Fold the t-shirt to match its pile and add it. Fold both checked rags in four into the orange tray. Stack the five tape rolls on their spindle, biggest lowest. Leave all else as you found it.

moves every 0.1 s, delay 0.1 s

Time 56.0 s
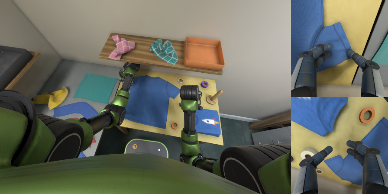C563 R567668324500600500411500454035t500474645i512526646m488526646e554653240 L460693385499600500402499518032t500525645i512475646m488476646e456641298

L502501499t500478492i500517495m500517495
L502501499t500481492i500516495m500516495
L502500499t500488495i500511497m500512497
L502500498t500495499i500507499
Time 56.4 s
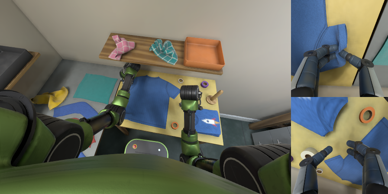C563 R566668324500600500411500454035t500474645i512526646m488526646e554653239 L461694385499600500402499518000t500505638i512490642m488490642e456641298

L502500498t500499502i500503501m500503501
L502501498t500498501i500503500m500503500
L503501499t500498501i500503500
L503501499t500496499i500505499m500505499
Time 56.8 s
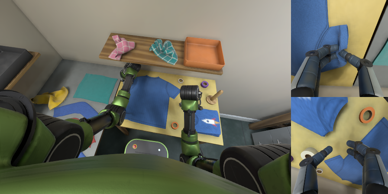C563 R567668324500600500411500454035t500474645i512526646m488526646e554653239 L462694385499600500402499518000t500506641i512490643m488491644e457641298

L503501499t500497499i500504499m500504499
L503502498t500491496i500508497m500508497
hold
L502502498t500488495i500510496m500510496
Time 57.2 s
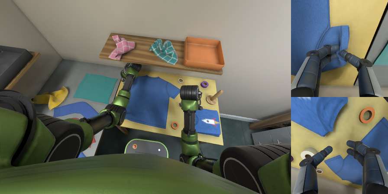C563 R567668324500600500411500454035t500474645i512526646m488526646e554653240 L463694385499600500402499518000t500506641i512491644m488492644e457641298

L502501498t500487494i500511496m500511496
L503502498
L503502498
L503502498i500512495m500512495
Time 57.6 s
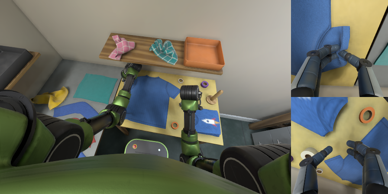C563 R567668324500600500411500454035t500474645i512526646m488526646e554653240 L463694385499600500402499518000t500506641i512492644m488493644e457641298

Lt500486493
hold
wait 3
L500500499500500501500
L501500498501501502500
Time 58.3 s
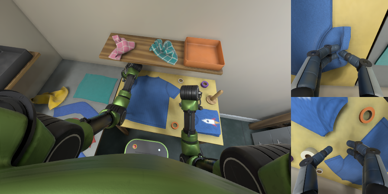C563 R567668324500600500411500454035t500474645i512526646m488526646e554653240 L464694385499600500402499518000t500506641i512492644m488493644e458641298

L503499498503501504500
L504497497504501506500
L506494497506501508500
L507492497507501509500
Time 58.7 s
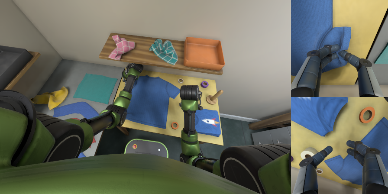C563 R567668324500600500411500454035t500474645i512526646m488526646e554653239 L464694384495600503402494519000t500506641i512492644m488492644e459642296

L507490497508502510500
L507490497509502510500
L507489497510503509500
L507489497510503508500
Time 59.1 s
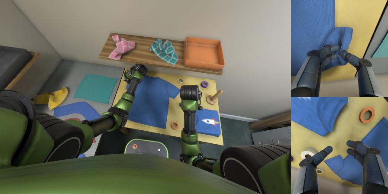C563 R566668324500600500411500454035t500474645i512526646m488526646e554653239 L466691384484598513404482520000t500506641i512492644m488492644e460643293

L508490497510504508500
L508489497511504508500
L510488497511505508500
L511487496511505507500
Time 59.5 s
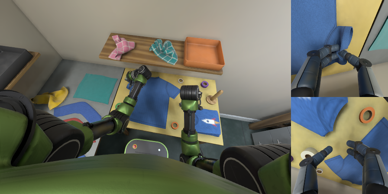C563 R567668324500600500411500454035t500474645i512526646m488526646e554653240 L469687384477594525406471521000t500506641i512492644m488492644e461645288

L513486495511505506500
L514486495511506505500
L515486494510506504500
L516486495510506503500
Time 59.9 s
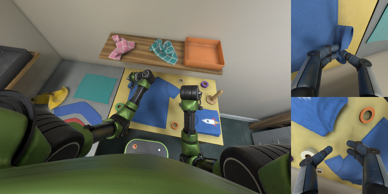C563 R566668324500600500411500454035t500474645i512526646m488526646e554653240 L473683383472589537410462522000t500506641i512492644m488492644e461647283

L518487494510505503500
L519488495509505503500
L520489494507505503500
L519490494505505502500
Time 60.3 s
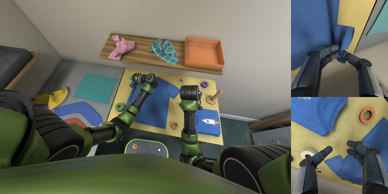C563 R567668324500600500411500454035t500474645i512526646m488526646e554653240 L479679381472583548413457523000t500506641i512492644m488492644e462648279

L520492494504504501500
L520493495504504501500
L521495495
L522497495501502501500
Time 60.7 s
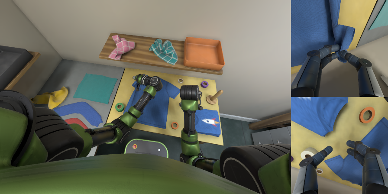C563 R566668324500600500411500454035t500474645i512526646m488526646e554653240 L486676380473580554415454526000t500506641i512492644m488492644e463648278

L522501494498501502500
L521504495496500502500
L521506495495499502500
L520508496494498501500
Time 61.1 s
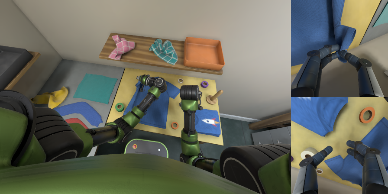C563 R566668324500600500411500454035t500474645i512526646m488526646e554653240 L492677379472581552416453527000t500506641i512492644m488492644e467646280

L519509495494498502500
L519510495493498502500
L518511496493498502500
L518512496492498503500
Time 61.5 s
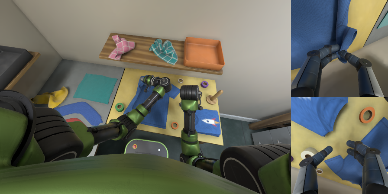C563 R566668324500600500411500454035t500474645i512526646m488526646e554653240 L499680377468584545416453529000t500506641i512492644m488492644e472644284

L516512497493498503500
L513511497493498503500
L509509497495498503500
L506506498496498502500
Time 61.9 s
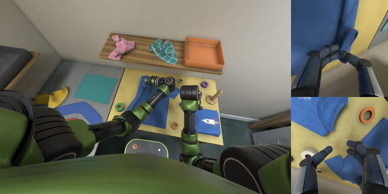C563 R566668324500600500411500454035t500474645i512526646m488526646e554653240 L504684376465585538417452530000t500506641i512492644m488493644e478640288

L503504498
hold
hold
hold
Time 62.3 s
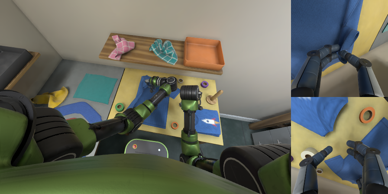C563 R566668324500600500411500454035t500474645i512526646m488526646e554653240 L505685376463586535418452530000t500506641i512492644m488493644e479639289

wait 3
L499499500
hold
hold
L500500499
L502501499499499501500
L505502499
L507503499498498502500
L510505498498498502500
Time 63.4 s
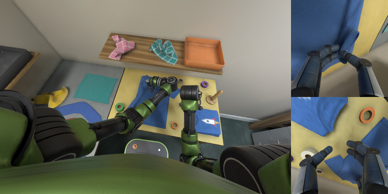C563 R566668324500600500411500454035t500474645i512526646m488526646e554653240 L506686376462586534418452530000t500506641i512492644m488493644e481637291

L512506498497497502500
L513507498496497502500
L513507498495496502500
L511507497495496502500
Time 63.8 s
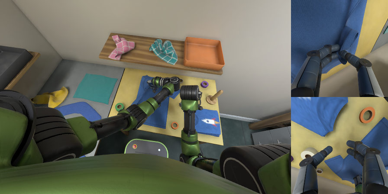C563 R566668324500600500411500454035t500474645i512526646m488526646e554653240 L510688375459586530418450529000t500506641i512492644m488493644e487633295

L510506497496496502500
L507504497496496501500
L505502498497497501500
hold
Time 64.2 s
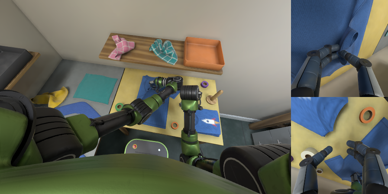C563 R566668324500600500411500454035t500474645i512526646m488526646e554653239 L513691374455586524418450528000t500506641i512492644m488493644e492626299

hold
L500500499
hold
hold
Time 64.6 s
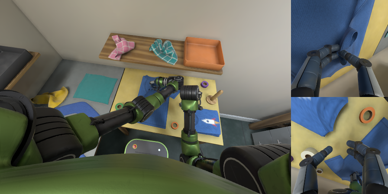C563 R566668324500600500411500454035t500474645i512526646m488526646e554653239 L513691374455586522418450528000t500506641i512492644m488493644e493625300

L499499499
hold
Lt500490496i500509497m500509497
L499499499t500493497i500506498m500506497
L500498499t500494498i500505498m500505498
L501498498t500501501i500501500m500500499
L502497498500500499500t500511503i500491502m500491502
L502497498t500514503i500489502m500489502
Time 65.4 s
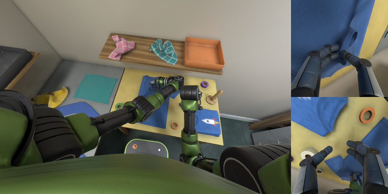C563 R566668324500600500411500454035t500474645i512526646m488526646e554653239 L514690374455586522418450528001t500508643i512490645m488491645e493625300

L503497498500500498500t500515503i500488502m500488502
L503497498t500510501i500491501m500491501
L503497498i500495500
hold
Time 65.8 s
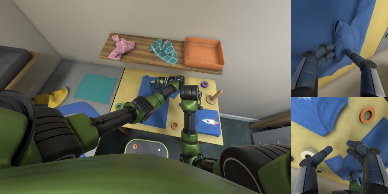C563 R566668324500600500411500454035t500474645i512526646m488526646e554653239 L515690374456587522417451528027t500523646i512478647m488479647e493625300

hold
hold
hold
L500499499499501498500
L502499499499501497500
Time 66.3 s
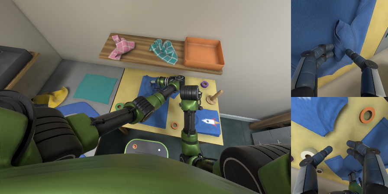C563 R566668324500600500411500454035t500474645i512526646m488526646e554653239 L516690374457587522417452528029t500524645i512478647m488478647e493625300

L504500499498501495500
L507500498498502493500
L510501497497502491500
L512501496496503489500
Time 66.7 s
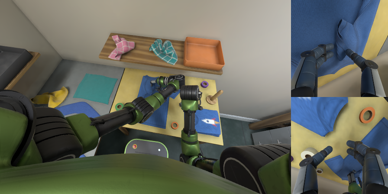C563 R566668324500600500411500454035t500474645i512526646m488526646e554653239 L518690373463591521415458531029t500524645i512478647m488478647e492627299

L513500496495503488500
L514500496495504487500
L516499496496504488500
L518500496496505488500
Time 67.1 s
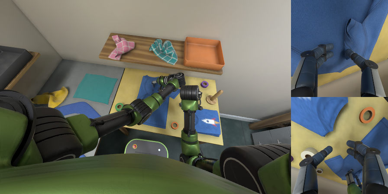C563 R566668324500600500411500454035t500474645i512526646m488526646e554653239 L523690372476596517411471536029t500524645i512478647m488478647e490629297

L520499496496506489500
L520499495496507489500
L517499495497508489500
L511499495498508490500
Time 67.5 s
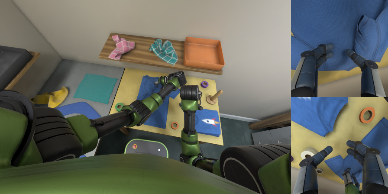C563 R566668324500600500411500454035t500474645i512526646m488526646e554653239 L530691371489598514411484543029t500524645i512478647m488478647e489630296

L506499496499505493500
hold
L500499499500501498500
hold
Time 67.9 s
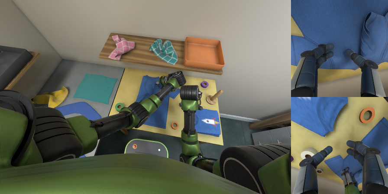C563 R566668324500600500411500454035t500474645i512526646m488526646e554653240 L532690370495599513413490547029t500524645i512478647m488478647e487632295

hold
hold
L499498498501501499500
L498497497502503499500t500501500i500499500m500499500
L495494492504505498500
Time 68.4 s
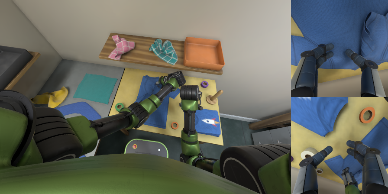C563 R566668324500600500411500454035t500474645i512526646m488526646e554653240 L532690370496599514413490548029t500524645i512478647m488478647e486633294

L491491486505507497500t500502500i500498500m500498500
Rt500503500i500498500m500497500 L484488478504509497500t500501500
R499500500501501499500t500499500i500501500m500501500 L477485474502509496500t500501500
R499501500t500503500i500498500m500498500 L471485474500508497500
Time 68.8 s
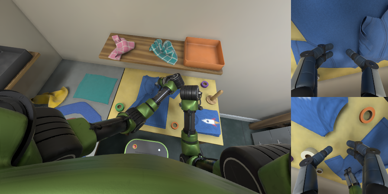C563 R566668324500600500411500454033t500475645i512525646m488525646e554653239 L529688366501598518417490555032t500525646i512476647m488476647e478641286

R499502501501502499500t500499500i500500501m500501500 L467486475498507497500t500501500i500499500
R499503502501502499500 L465487476497506498500
R499504502501502499500 L464488477497505498500m500499500
R500504502 L463489478497505498500
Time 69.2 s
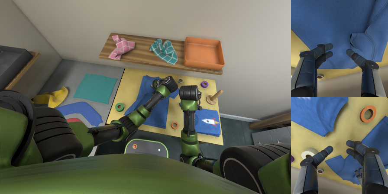C563 R566669325501600502410502456034t500474645i512525647m488525646e554653240 L517683357506599516421495562033t500526646i512475647m488476647e468647278

R500504502501501499500i500500499 L463490478497505498500t500501500i500499500
R500504502501502499500m500499500 L463490477497505499500
R500505503501502499500i500499499m500500501 L463491477497504499500
R500506504502504499500t500501500m500499500 L464493476497503499500
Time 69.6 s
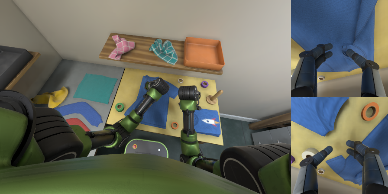C563 R567670325502600502409503458034t500474645i512525646m488525646e554653239 L507680351508599513424498565035t500527646i512474647m488475647e459650270

R500508506502505498500 L464495475497501500500
R499510508503507497500 L464496474497499501500
R498513511503509496500i500501500 L465497474497498502500
R497515513503510495500i500500501 L465497474497497502500
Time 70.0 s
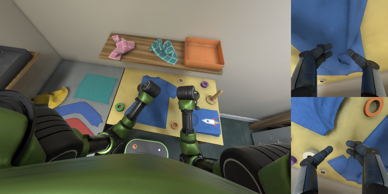C563 R567673328505600504407506463032t500475645i512524646m488524646e554653240 L496678343509599510425500566035t500527646i512474647m488475647e451652263

R496516516503511495500 L466497473497496502500
R496517518504512495500i500499500 L466498473498496502500
R495517521504512495500 L466498473498495503500
R496516522503512495500m500499500 L466499473497495503500
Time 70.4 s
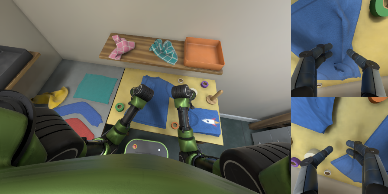C563 R566678333511599507404512476032t500475645i512524647m488524646e554653245 L485678335506600507423500563035t500527646i512474647m488475647e445653255

R497514524502512495500 L466500473496494503500t500499500i500501500
R498513527502513496500 L466502473496493502500
R498512529502513497500 L466504473496492502500m500501500
R498511529502513497500t500503499i500497499m500498499 L469505475497492502500
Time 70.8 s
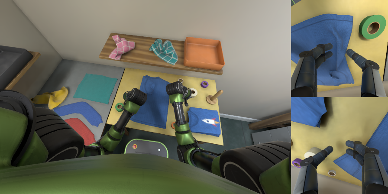C563 R565684343517598507402518491031t500475645i512524646m488524646e552652254 L472678325503600503418501557034t500526646i512475647m488475647e439652247

R498509527501512497500t500499500i500501500m500501500 L474505478497492503500
R499506522501509498500t500503500i500498500m500498500 L480504483
R500504517501507498500t500505499i500496499m500496499 L486503488498496502500
R500502510t500507498i500494499m500494499 L492502492499497501500
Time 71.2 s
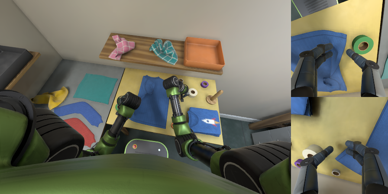C563 R565686350521598506402520502029t500476645i512523646m488523646e550650264 L465680320501600501414500551033t500526646i512475647m488476647e436651241

Rt500498501i500501501m500501501
Ri500503501m500503501
hold
hold
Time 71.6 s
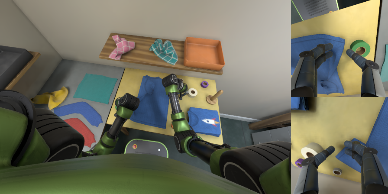C563 R565687352522597506402521505028t500477645i512522646m488522646e550649265 L464680318500600500413500549033t500526646i512475647m488476647e436651240

hold
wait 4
R500500502 L501501499
R500501505500501501500 L502502498
R500502509500502501500 L503503497500499500500
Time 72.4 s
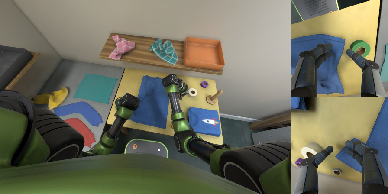C563 R565687353521597506402521505030t500476646i512523647m488523647e550649266 L464680318500600500413500549033t500526646i512475647m488476647e436651240

R500503512499502502500 L503504496
R501504517499503502500 L504506495500498500500
R501504520499504503500 L505508494500497500500
R501505522499505503500 L505510494500497500500
